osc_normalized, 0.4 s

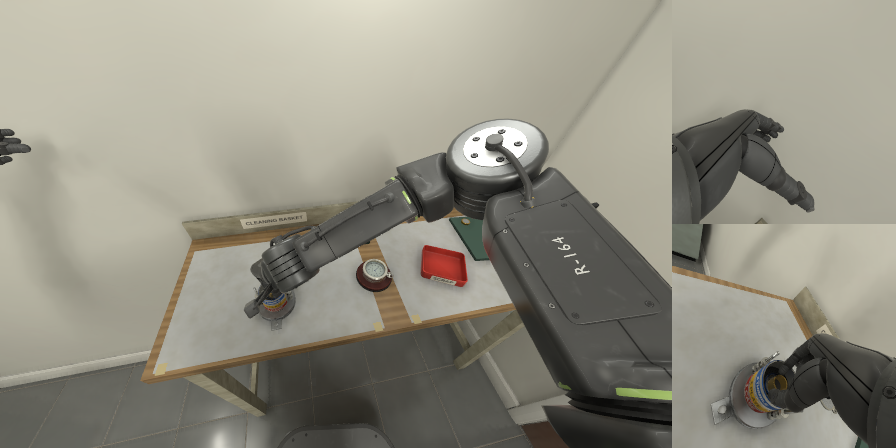R 402 138 63, -1 0 -100, 71 71 -1, 12, tips 12 21 104, 13 55 104, 6 37 55, -8 35 49, -18 34 45. L 500 502 366, 79 -58 -22, -58 -81 3, 81, tips 13 10 103, 18 -89 104, 3 -90 105, -11 -90 102, -24 -88 86. Base. Camera 135 0 519, 72 -3 -69, -3 -100 0

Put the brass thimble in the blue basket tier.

[0.008, -0.004, 0.116, 0.000, 0.000, 0.000, 0.36, 0.001, -0.014, 0.001, 0.001, 0.013, 0.000, 0.000, 0.000, 0.000, 0.000, 0.000, 0.000, 0.000, 0.000, 0.000, 0.000, 0.000, 0.000, 0.000, 0.000, 0.000, -1.00, 0.000, 0.000, 0.000, 0.000, 0.000, 0.000, 0.000, 0.000, 0.000, 0.000, 0.000, 0.000, 0.000, 0.000, 0.000, 0.000, 0.000, 0.000]
